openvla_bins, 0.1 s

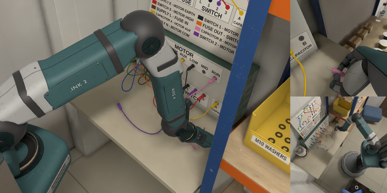R 198 142 1123, 4 9 100, 87 49 -7, 0, tips 20 37 106, 19 58 107, 6 45 63. Base. Camera 1717, 1 -72 -70

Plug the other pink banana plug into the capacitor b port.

124 136 129 122 131 109 0 128 128 128 128 128 128 128 128 128 128 128 128
